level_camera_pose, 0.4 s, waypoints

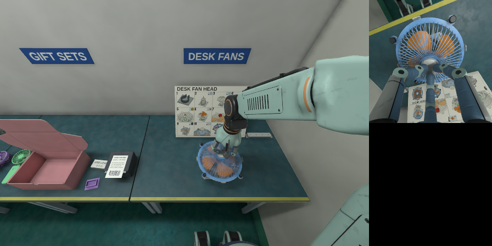R 165 515 307, 0 100 1, -67 0 74, 12, tips 0 -14 146, 13 7 146, -12 7 146. Base. Camera 708, 0 74 67, 100 0 0
R541629327500600501433500574012t500500500i500500500m500500500 B500500500

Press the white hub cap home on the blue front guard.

R541625327500600500432500574027t500496502i507504503m497502502 B500499500
